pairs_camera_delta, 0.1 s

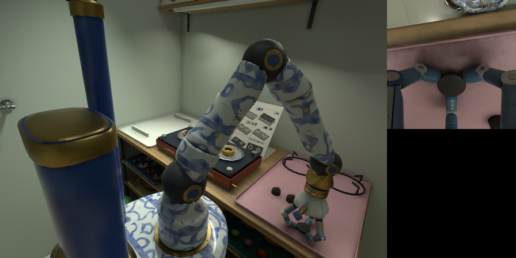R 349 323 626, -3 93 38, -13 -38 92, 35, tips 0 -26 133, 22 13 132, -22 13 133. Base. Camera 527, 4 -92 -38

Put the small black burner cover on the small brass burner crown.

position x=+0 y=+0 z=+0 rotation rx=-0.1 ry=+0.0 rz=+0.0 grip=-16 thumb thumb_x=+0 thumb_y=+6 thumb_z=-4 index index_x=-8 index_y=-5 index_z=-5 middle middle_x=+8 middle_y=-5 middle_z=-5 | base forward=+0 left=+0 turn_left=+0.0
